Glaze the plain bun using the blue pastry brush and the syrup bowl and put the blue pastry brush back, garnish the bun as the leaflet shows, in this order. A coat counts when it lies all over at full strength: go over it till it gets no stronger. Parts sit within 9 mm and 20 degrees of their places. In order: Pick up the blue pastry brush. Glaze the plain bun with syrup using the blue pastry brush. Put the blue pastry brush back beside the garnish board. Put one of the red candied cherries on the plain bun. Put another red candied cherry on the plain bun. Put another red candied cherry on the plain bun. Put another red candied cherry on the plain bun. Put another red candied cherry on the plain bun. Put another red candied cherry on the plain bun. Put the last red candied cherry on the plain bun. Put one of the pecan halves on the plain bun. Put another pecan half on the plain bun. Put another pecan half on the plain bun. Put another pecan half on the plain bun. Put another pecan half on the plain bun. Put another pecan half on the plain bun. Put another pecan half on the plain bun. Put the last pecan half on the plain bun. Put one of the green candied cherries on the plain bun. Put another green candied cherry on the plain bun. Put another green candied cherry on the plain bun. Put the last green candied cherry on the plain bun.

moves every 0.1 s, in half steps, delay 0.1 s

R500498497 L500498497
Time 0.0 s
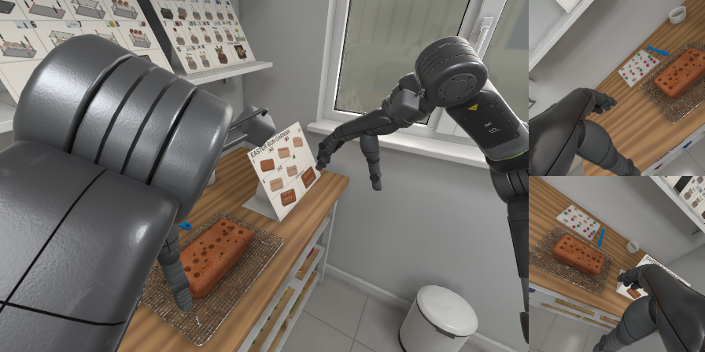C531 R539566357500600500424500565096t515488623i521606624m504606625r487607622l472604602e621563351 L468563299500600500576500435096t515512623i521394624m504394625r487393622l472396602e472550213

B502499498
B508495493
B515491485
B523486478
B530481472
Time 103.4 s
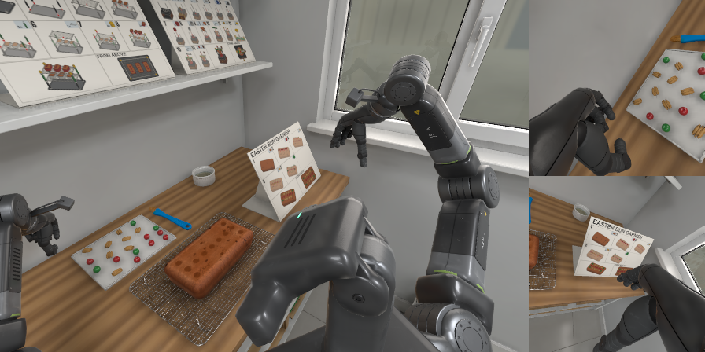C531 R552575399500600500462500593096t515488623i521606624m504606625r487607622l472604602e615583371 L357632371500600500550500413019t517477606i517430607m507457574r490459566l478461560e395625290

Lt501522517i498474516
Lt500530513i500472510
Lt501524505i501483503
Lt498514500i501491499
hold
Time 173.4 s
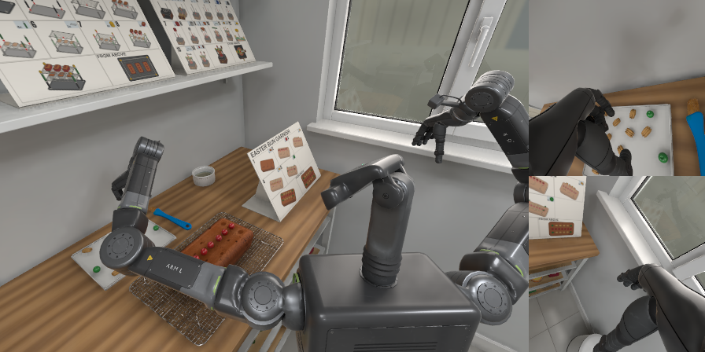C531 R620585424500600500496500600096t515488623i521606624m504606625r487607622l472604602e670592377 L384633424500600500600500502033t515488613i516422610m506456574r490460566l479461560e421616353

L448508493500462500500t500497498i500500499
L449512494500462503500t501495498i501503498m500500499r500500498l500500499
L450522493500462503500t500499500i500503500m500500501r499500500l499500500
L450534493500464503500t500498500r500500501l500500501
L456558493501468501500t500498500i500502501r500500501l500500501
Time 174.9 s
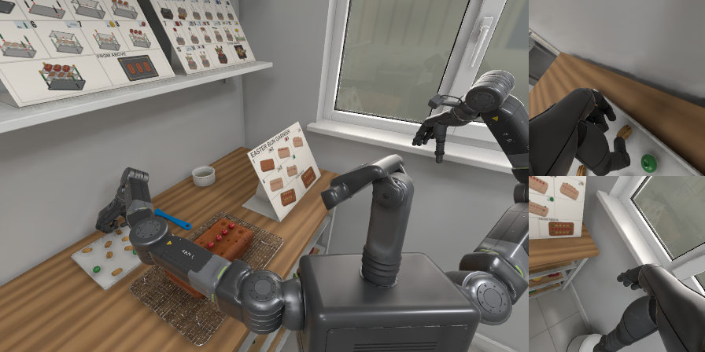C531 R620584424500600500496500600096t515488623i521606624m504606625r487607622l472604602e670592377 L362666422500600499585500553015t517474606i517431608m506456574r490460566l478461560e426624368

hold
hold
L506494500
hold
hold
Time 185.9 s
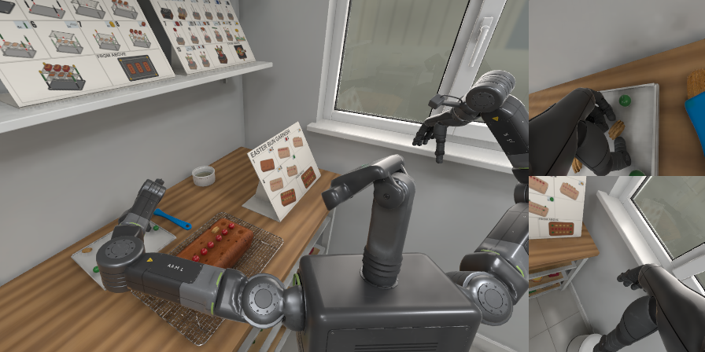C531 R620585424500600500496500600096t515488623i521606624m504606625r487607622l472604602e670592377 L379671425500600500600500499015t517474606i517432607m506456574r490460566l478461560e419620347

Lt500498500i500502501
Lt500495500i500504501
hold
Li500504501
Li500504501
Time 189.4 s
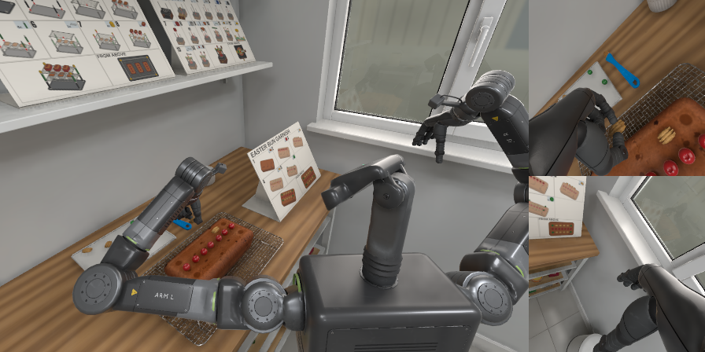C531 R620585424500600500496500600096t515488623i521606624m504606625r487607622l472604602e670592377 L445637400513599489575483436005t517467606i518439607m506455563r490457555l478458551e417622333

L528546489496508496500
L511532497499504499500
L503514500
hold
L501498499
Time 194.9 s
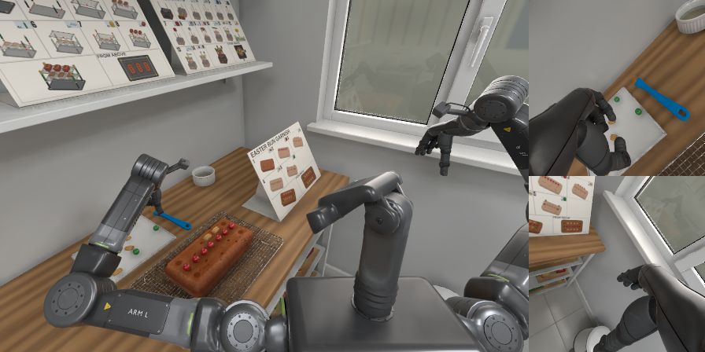C531 R612584404500600500499500600096t515488623i521606624m504606625r487607622l472604602e661592355 L409632407500600500571500429016t517475607i517431608m506456574r490460566l478461560e407620322

B446534490
B448533490
B452530491
B458527492
B465522493
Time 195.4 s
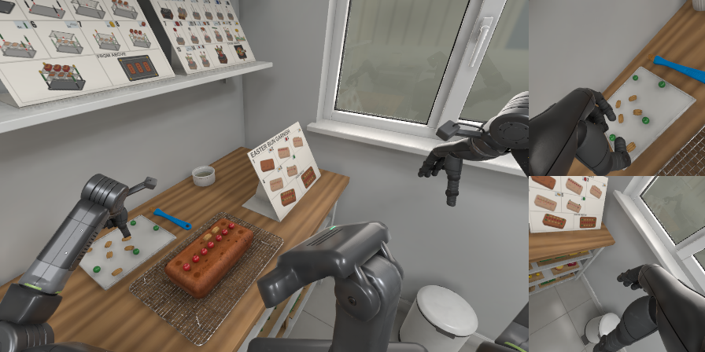C531 R598584372500600500503500600096t515488623i521606624m504606625r487607622l472604602e646592323 L395632384500600500568500427016t517475607i517431608m506456574r490460566l478461560e391620299

B473516495
B484510497
hold
hold
hold
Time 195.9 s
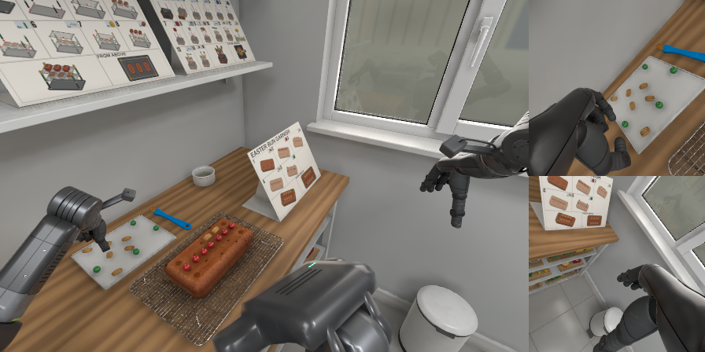C531 R592584359500600500504500600096t515488623i521606624m504606625r487607622l472604602e639593309 L389632374500600501567500426016t517475607i517431608m506456574r490460566l478461560e383620290

hold
hold
hold
hold
hold
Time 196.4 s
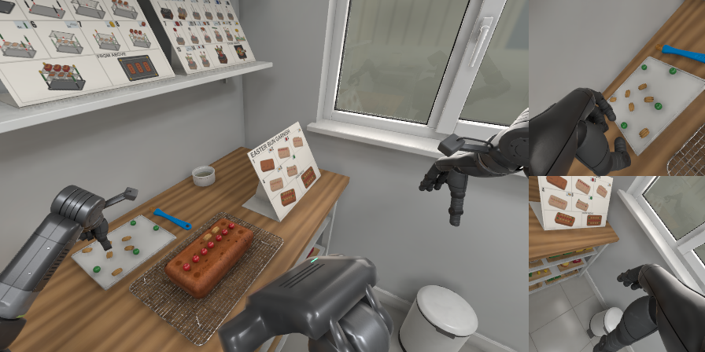C531 R592584360500600500504500600096t515488623i521606624m504606625r487607622l472604602e639592309 L389632374500600500567500426016t517475607i517431608m506456574r490460566l478461560e383620290

L502496501
L498496509500504500500
L495496522500510500500
L489502543500520500500
L484508565500530500500
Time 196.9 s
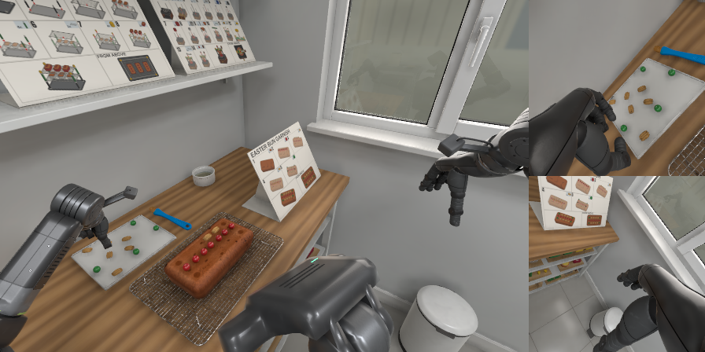C531 R592585360500600500504500600096t515488623i521606624m504606625r487607622l472604602e639592309 L388632377500600500565500424016t517475607i517431608m506456574r490460566l478461560e383620291

L480514575502534501500
L479520577502534501500
L480536575502534501500
L483554567502530501500
L488574548502522501500
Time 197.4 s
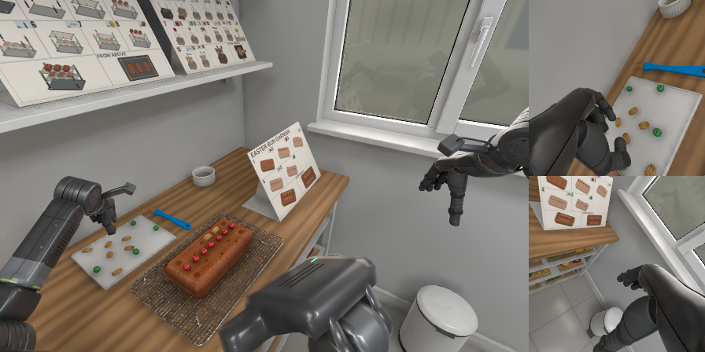C531 R592585360500600500504500600096t515488623i521606624m504606625r487607622l472604602e639592309 L383637396500600499540499408016t517475607i517431608m506456574r490460566l478461560e386617301

L494588529503514500500e497516503
L498594512e495518490
L499588502
L501568496
L503542497
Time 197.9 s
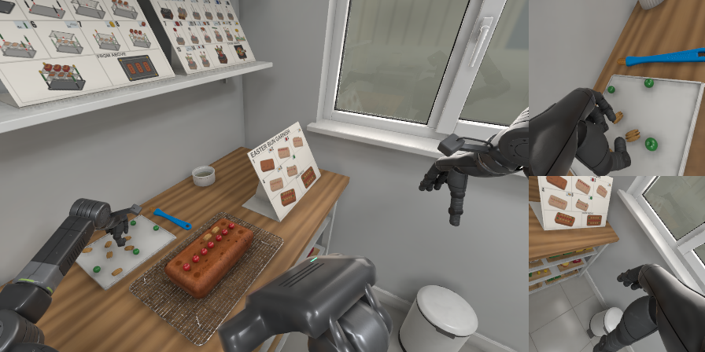C531 R592584360500600500504500600096t515488623i521606624m504606625r487607622l472604602e639592309 L381660404500600500529500404016t517475607i517431608m506456574r490460566l478461560e386621302

L501518498
hold
hold
hold
hold
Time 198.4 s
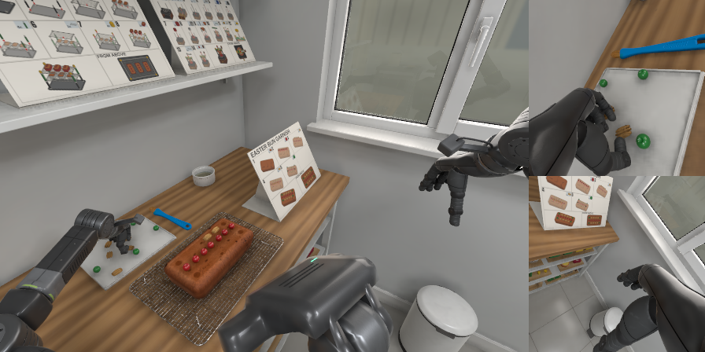C531 R592585360500600500504500600096t515488623i521606624m504606625r487607622l472604602e639592309 L381666403500600500529500404016t517475607i517431608m506456574r490460566l478461560e386623301

L503512497500502500500
L503528497
L501530498499502502500
L501518498
L501506498
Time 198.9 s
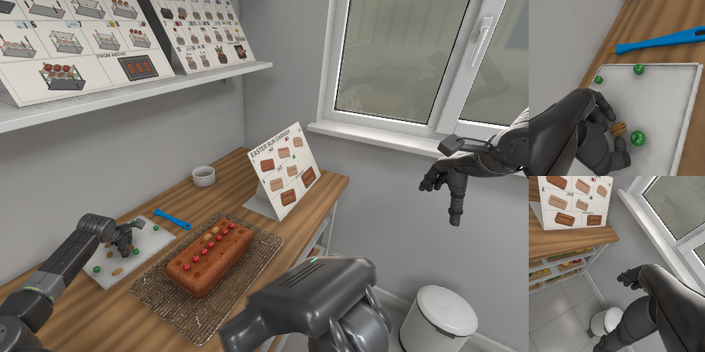C531 R592585360500600500504500600096t515488623i521606624m504606625r487607622l472604602e639592309 L381671403500600500528500404016t517475607i517431608m506456574r490460566l478461560e386624301

hold
hold
hold
Lt500497500i500502501
Lt500495500i500504501
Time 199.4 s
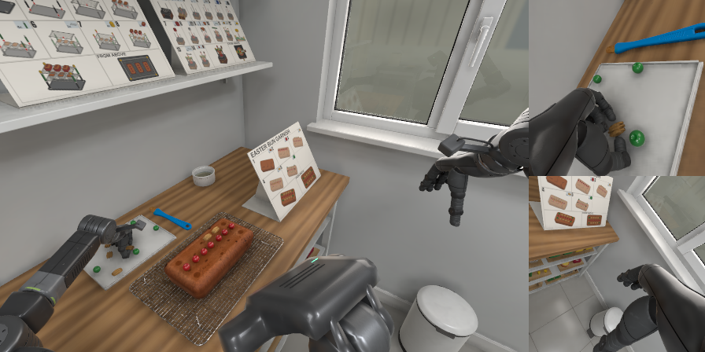C531 R592585360500600500504500600096t515488623i521606624m504606625r487607622l472604602e639592309 L381671403500600500528500404016t517474606i517432607m506456574r490460566l478461560e386624301

hold
Li501505500
Li501505500
Lt500499500
Lt500498500i500504500
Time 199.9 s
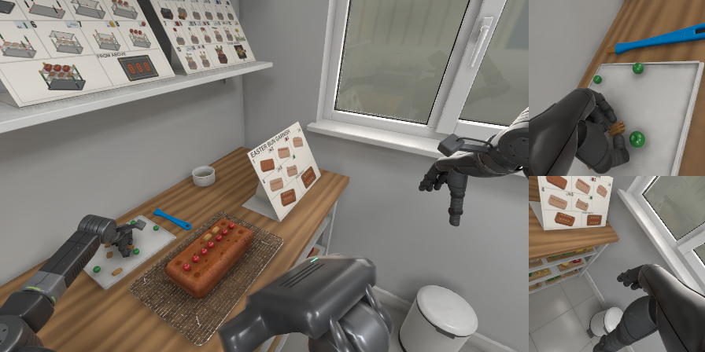C531 R592585360500600500504500600096t515488623i521606624m504606625r487607622l472604602e639593309 L381671404500600500528500404009t517470606i518436607m506456574r490460566l478461560e386624301

Lt501498500
Lt501501500i499500500
Lt501499499i500502499m500500499r500500499l501499499
Lt501497498i501504498m500500497r500500497l501499497
Lt500497499
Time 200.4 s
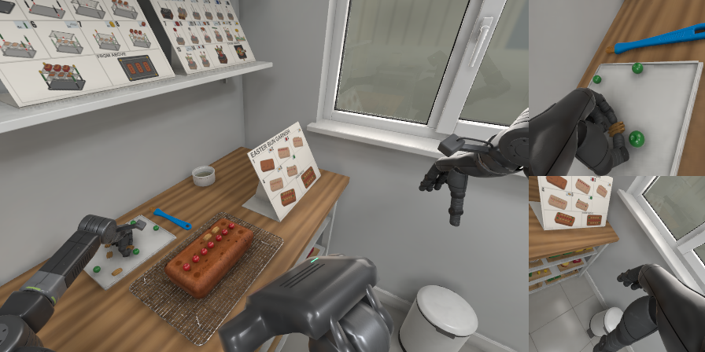C531 R592585360500600500504500600096t515488623i521606624m504606625r487607622l472604602e639592309 L381671404500600500528500404007t517469606i518437607m506456574r490460566l478461560e386624301

L501500496t500497499i501504499m500500497r500500497l501500497
L501490496m500500497r500500497l501500498
L504476495m500500497l500500498
L508448497500498500500t500496499i500504499m500500497r500500497l500500498
L518428494500494500500m500500497l500500498
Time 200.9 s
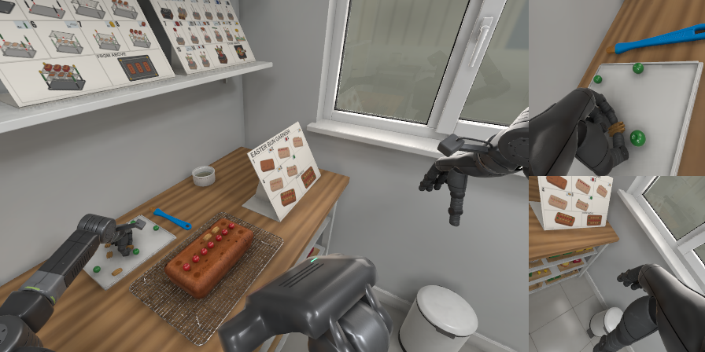C531 R592585360500600500504500600096t515488623i521606624m504606625r487607622l472604602e639592309 L381670403500600500528500404006t518468606i519439607m507456569r490460561l479460555e386624301

L545420491497486497500m500500497r500499497l500499498
L568422485494476498500
L582426484494472498500i501505498m500500497r500499498l500499498e510470522
L587430482494470498500e514466530
L591436480493468496500e523464535
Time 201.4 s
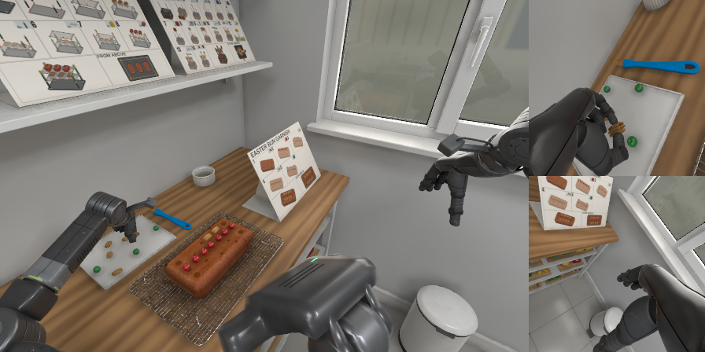C531 R592585360500600500504500600096t515488623i521606624m504606625r487607622l472604602e639592309 L393651401502600497542497409005t517468606i518439607m507456564r490459558l478459552e387619304

L593446480493468496500m500499499r500499499l500499499e524464539
L599454479493466496500
L603464478493464496500
L603476478494464495500r500498499
L602488476492464494500
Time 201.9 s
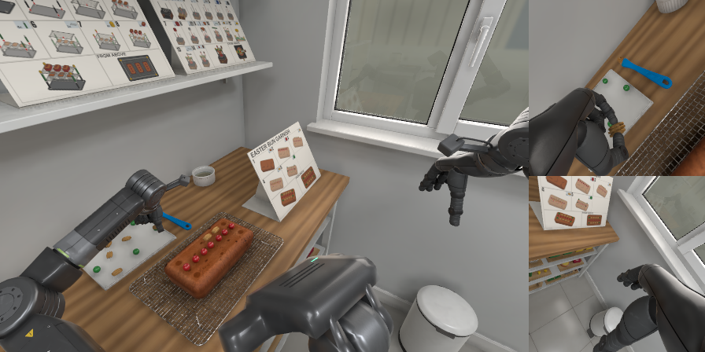C531 R592585360500600500504500600096t515488623i521606624m504606625r487607622l472604602e639592309 L418638395506600493567491427006t517468606i518439607m507455562r490458556l478458551e394610314

L602498476492464494500e544470550
L599506477495466493500e546458542
L579526481497472495500e536464528
L554544486497480495500e523484519
L528546492e512498513
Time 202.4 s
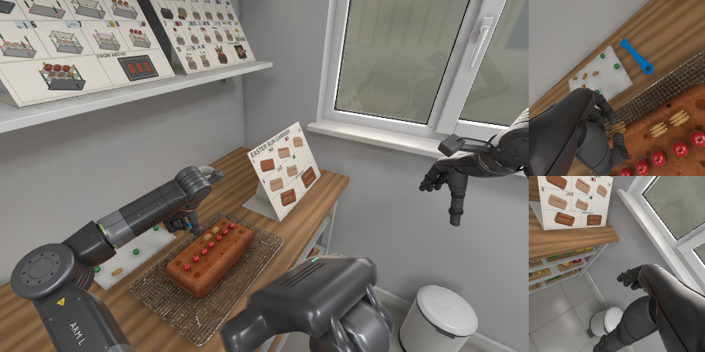C531 R592585360500600500504500600096t515488623i521606624m504606625r487607622l472604602e639592309 L443639390514599492586484451006t517468606i518439607m507455562r490457555l478458551e404601325

L508534497
L501514498
L500504497
L500498497500500500500
hold
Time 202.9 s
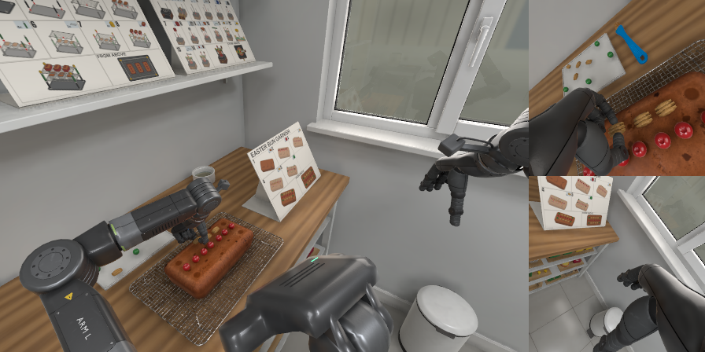C531 R592585360500600500504500600096t515488623i521606624m504606625r487607622l472604602e639592309 L447647389516598492587482454006t517468606i518439607m507455562r490457555l478458551e405602326

hold
hold
hold
L498498499
hold
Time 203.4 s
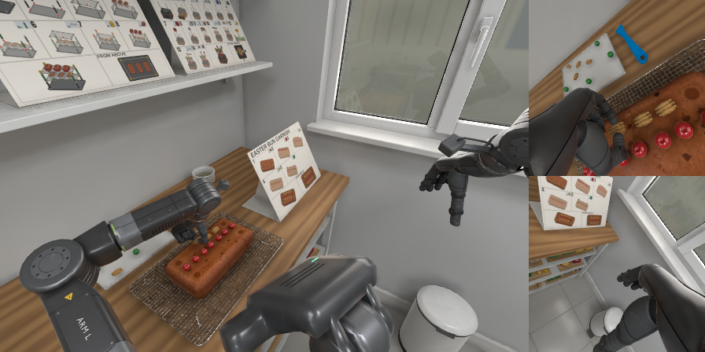C531 R592585360500600500504500600096t515488623i521606624m504606625r487607622l472604602e639592309 L447647389515598492587482455006t517468606i518439607m507455562r490457555l478458551e405602326

hold
hold
L501508498500502500500
L501516498500506500500
L501518498
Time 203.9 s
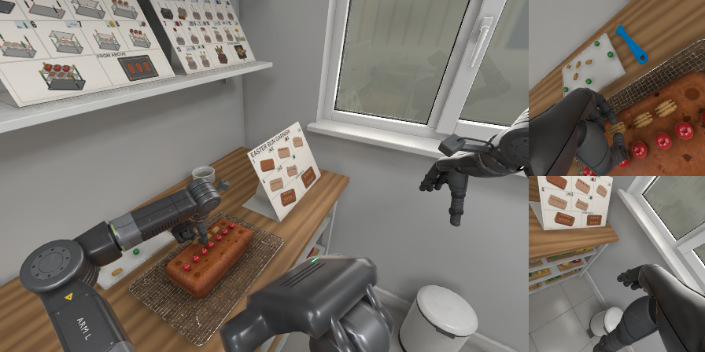C531 R592585360500600500504500600096t515488623i521606624m504606625r487607622l472604602e639592309 L447647389515598492587482454006t517468606i518439607m507455562r490457555l478458551e405602326

L500512497
hold
hold
hold
L500498500t500498499i500502499
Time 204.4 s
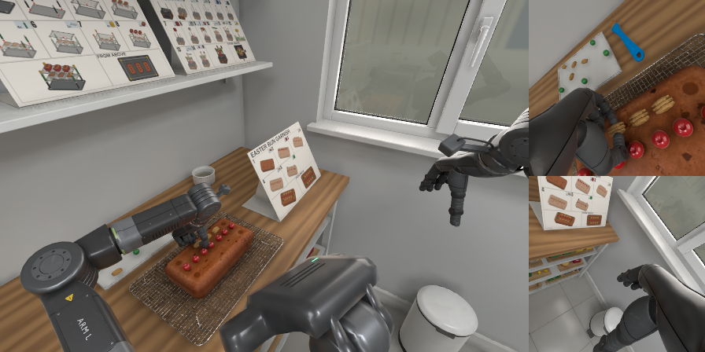C531 R592585360500600500504500600096t515488623i521606624m504606625r487607622l472604602e639592309 L447651389515598491586482452006t517468606i518439607m507455562r490457555l478458551e404603326

Lt499500500i500501500
Lt500501500i500499500
L500498497t500502500i500498500
Lt500503500i500498500
Lt500503500i500497500
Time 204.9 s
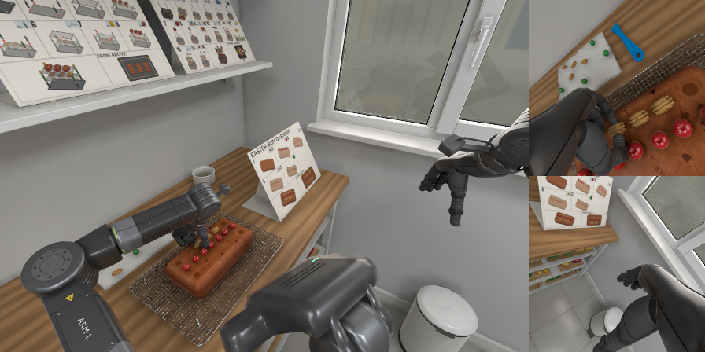C531 R592585360500600500504500600096t515488623i521606624m504606625r487607622l472604602e639592309 L447651389515598491586482452008t517469607i518438608m507455562r490457555l478458551e404604327

Lt500505500i499495500m500501504r500502504l500501503
Lm500501506
Lm500500507r500502507l501502506
Li500499500m500500506r500500504l500501503
L500490497m500500506r500500504l500500503
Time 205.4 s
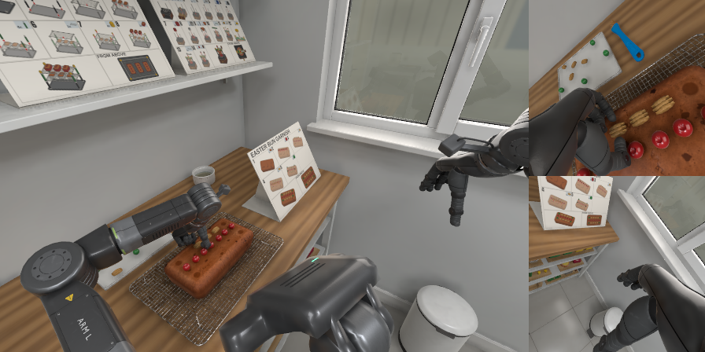C531 R592585360500600500504500600096t515488623i521606624m504606625r487607622l472604602e639592309 L447651389515598491586482452016t517475606i517432608m507456568r490459560l478460554e404604327

L500474497l500500502
L490452502r500500502
L475432508502504501500r500501502l501501502
L450434515503508503500
L421460525503512505500e479496472
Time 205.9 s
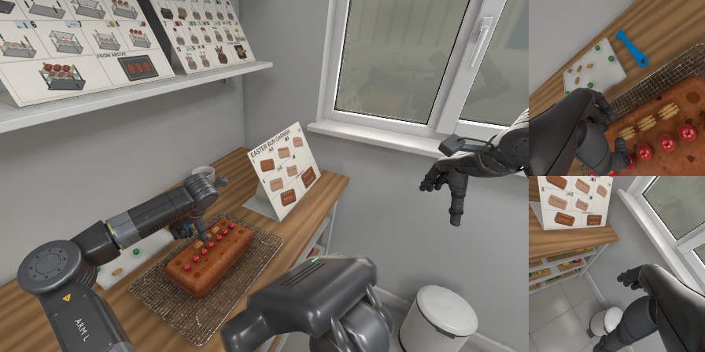C531 R592585360500600500504500600096t515488623i521606624m504606625r487607622l472604602e639592309 L445642390515599492586483451016t517475606i517432608m507456574r490459565l478460558e404601325

L403484530503514505500l500500501e475506471
L396496532505514507500
L396502532505514507500
L396510532505514507500
L400518531506514505500
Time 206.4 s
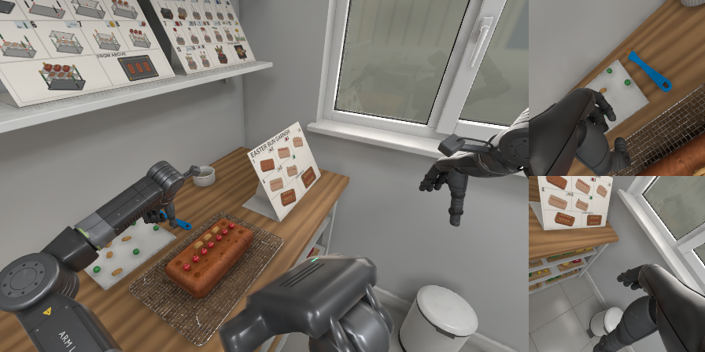C531 R592585360500600500504500600096t515488623i521606624m504606625r487607622l472604602e639593309 L420637398509599493580488441016t517475606i517432608m507456574r490460566l478461560e398603319

L402528532508514506500e482524482
L405538532508514506500e485520484
L410546528506512505500
L411554527506512505500
L414558527506512505500
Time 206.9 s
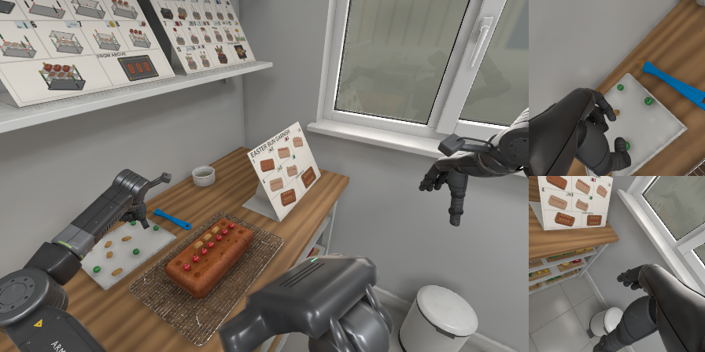C531 R592584360500600500504500600096t515488623i521606624m504606625r487607622l472604602e639592309 L395645407504600496572494431016t517475606i517432608m507456574r490460566l478461560e394609315

L420562526506512505500
L427564524505510504500
L446558517505508504500
L471546509
L492530503
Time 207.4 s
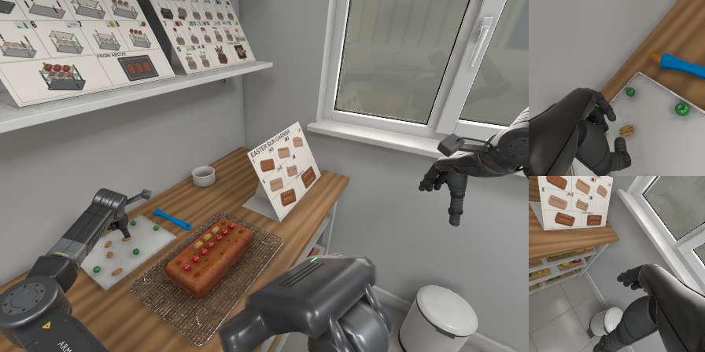C531 R592585360500600500504500600096t515488623i521606624m504606625r487607622l472604602e639592309 L374663414501600499565499424016t517475606i517432608m507456574r490460566l478461560e393618316

hold
R503498497
hold
hold
hold
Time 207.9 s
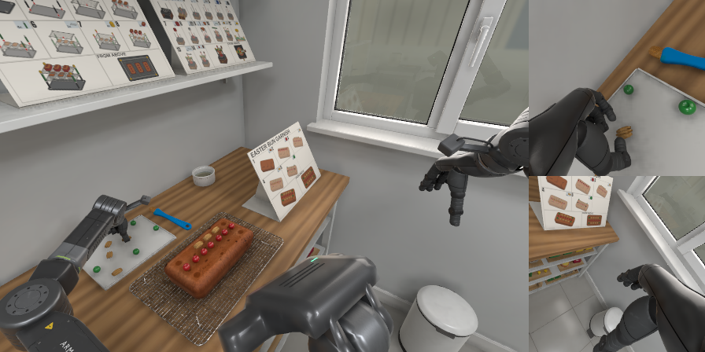C531 R592584360500600500504500600096t515488623i521606624m504606625r487607622l472604602e639592309 L373666414500600500565500424016t517475606i517432608m507456574r490460566l478461560e393618316

hold
hold
L504496498
hold
hold
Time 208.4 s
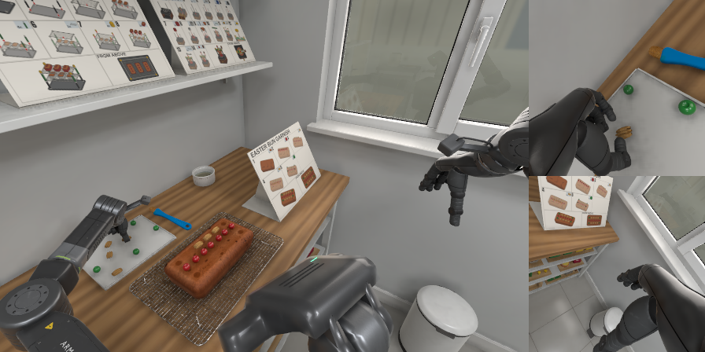C531 R592584360500600500504500600096t515488623i521606624m504606625r487607622l472604602e639592309 L373666415500600500565500424016t517475606i517432608m507456574r490460566l478461560e393618316

hold
L501512496e500496500
L501528496
L501528496
L501520498500502500500
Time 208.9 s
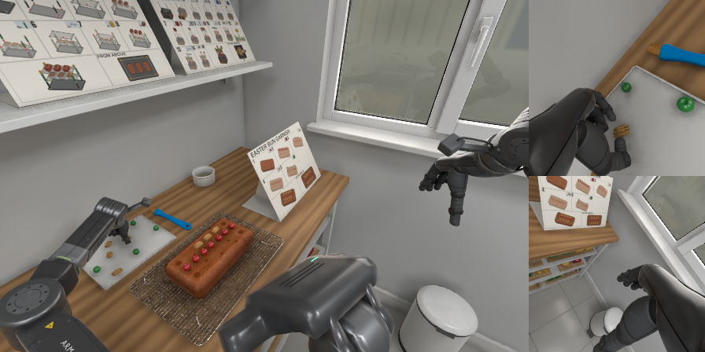C531 R592584360500600500504500600096t515488623i521606624m504606625r487607622l472604602e639592309 L373669414500600500565500424016t517475606i517432608m507456574r490460566l478461560e393618316

L501506498
hold
Li500499501
hold
hold
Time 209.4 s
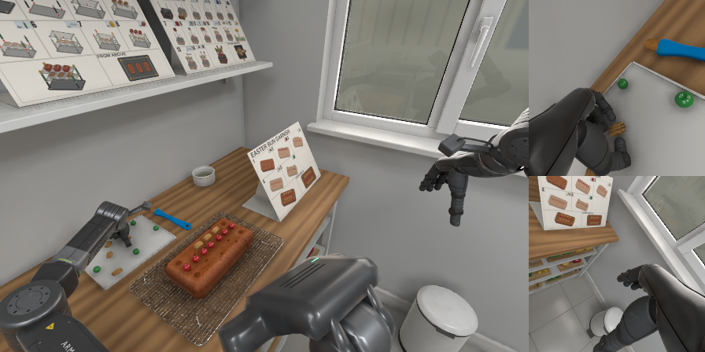C531 R592585360500600500504500600096t515488623i521606624m504606625r487607622l472604602e639592309 L373671414500600500564500423016t517475606i517432607m507456574r490460566l478461560e393619316

Lt500495500i500504501
hold
hold
Li500505500
Lt500499500
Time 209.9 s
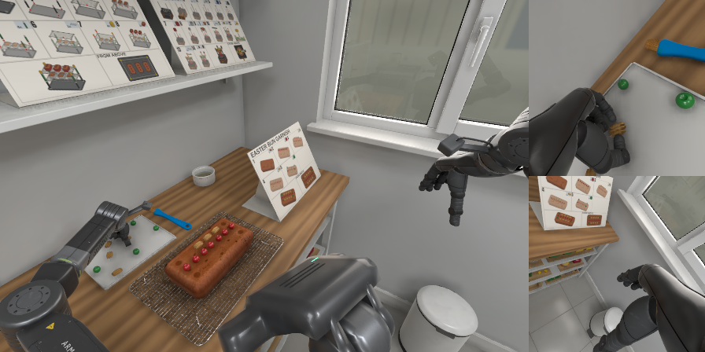C531 R592585360500600500504500600096t515488623i521606624m504606625r487607622l472604602e639592309 L373671414500600501564500424011t517470606i517434607m507456574r490460566l478461560e393619316

Lt500499500i500505500
Lt500498500
Lt500497500
Lt501500500i500501500
Lt501499499i501503499m500500498r500500498l501500498
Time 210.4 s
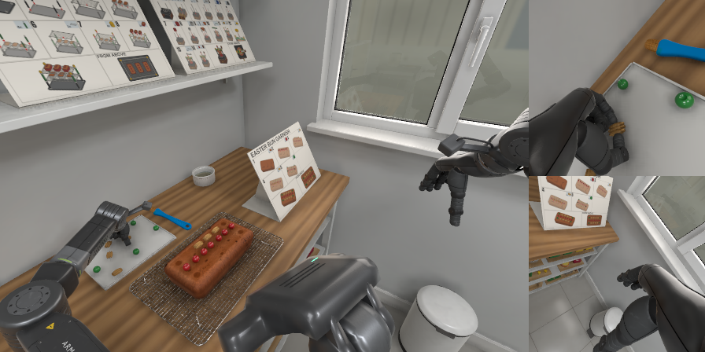C531 R592584360500600500504500600096t515488623i521606624m504606625r487607622l472604602e639592309 L373671414500600501564500423007t517468606i518437607m507456574r490460566l478461560e393619316

Lt501498498i501504498m500500497r500500497
Lt500496499i501505499m500500497l501500497
Lm500500497r500500497
Lm500500497r500500497l501500497
L503496497t500497499m500500497
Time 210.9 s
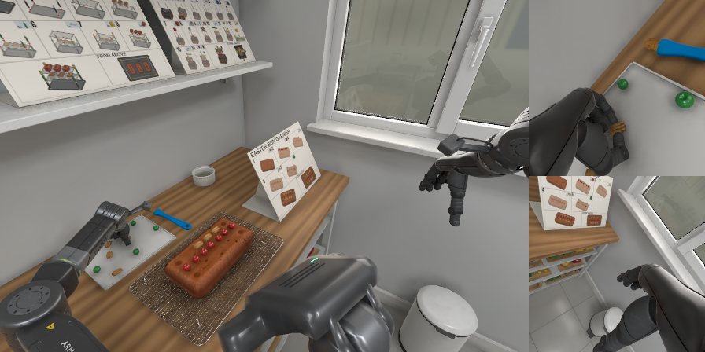C531 R592584360500600500504500600096t515488623i521606624m504606625r487607622l472604602e639592309 L373671414500600501564500423006t518468606i518438607m507456570r491460562l479461557e393619316

L503484497m500500497r500500497l500500498
L507460495500498500500t500496498i500505498m500500497l500500498
L515430492498496499500m500500497r499499497l500500498
L537418481497494497500
L563420470495490496500i501505498m500499497l500499498
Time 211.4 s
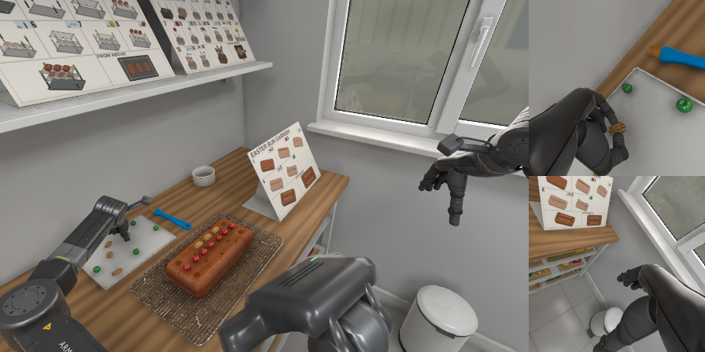C531 R592584360500600500504500600096t515488623i521606624m504606625r487607622l472604602e639592309 L374664414501600500565499424005t517468606i518439608m507456566r491460558l479461553e393617315

L579428460494484495500
L586430458492482494500r500499499l500499499e505468494
L587434456492482494500e509464502
L591440454492482494500
L596452453492482491500r500498499l500499499
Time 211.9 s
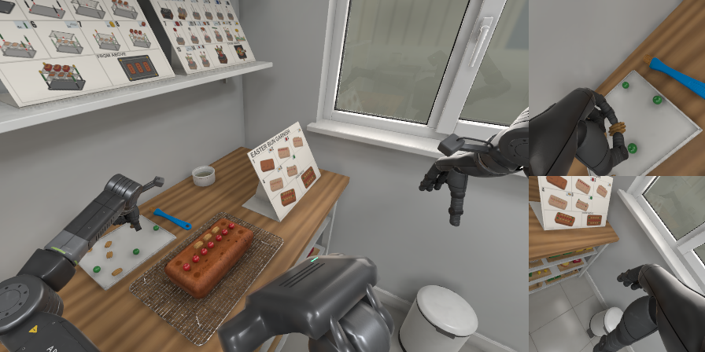C531 R592585360500600500504500600096t515488623i521606624m504606625r487607622l472604602e639592309 L394645404505600496575493434006t517467606i518439608m507455563r490459557l478459551e393610313

L600462451492480491500
L603474451492480491500
L605484448492480491500e515476513
L605492448492480491500
L605496448493480489500e523472519
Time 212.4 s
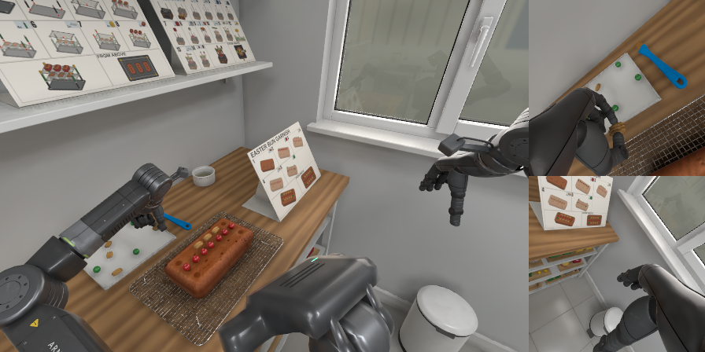C531 R592584360500600500504500600096t515488623i521606624m504606625r487607622l472604602e639592309 L420637391514599492584484448006t517467606i518439608m507455563r490457556l478458551e396604315

L593514453493482489500e520474514
L572536462494484492500e512486510
L549546473497490495500
L524542487498496496500
L507526495
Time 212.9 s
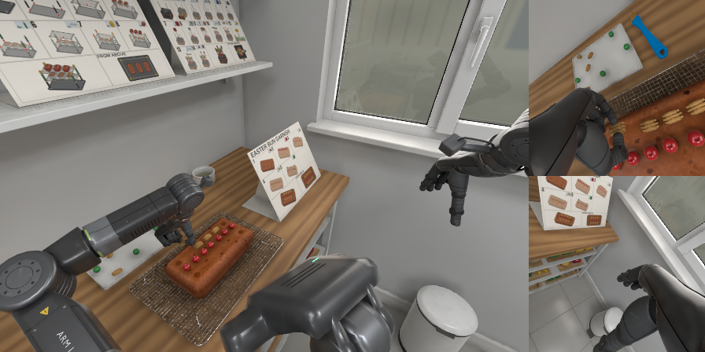C531 R592584360500600500504500600096t515488623i521606624m504606625r487607622l472604602e638592309 L441643381521597491589477462006t517467606i518439608m507455563r490457556l478458551e399600318

hold
L500500497
hold
hold
hold
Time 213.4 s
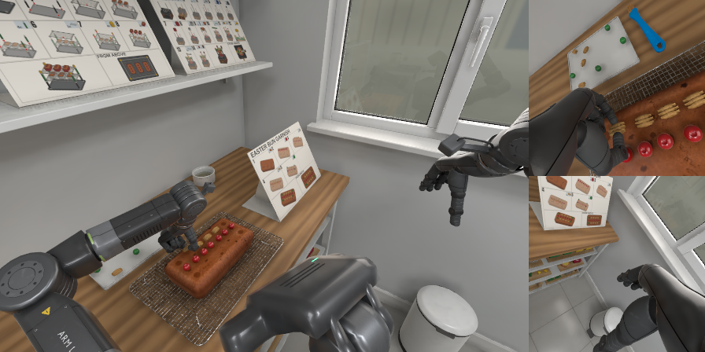C531 R592585360500600500504500600096t515488623i521606624m504606625r487607622l472604602e639592309 L442646380522597491589476462006t517467606i518439608m507455563r490457556l478458551e399602319

hold
L498500499
hold
hold
hold
